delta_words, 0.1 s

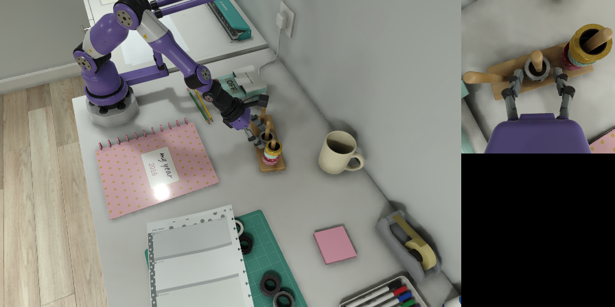R 90 736 599, 65 75 -8, -12 0 -99, 54. Camera 768, 0 81 59, 100 0 0

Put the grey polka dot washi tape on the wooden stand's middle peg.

R up 10
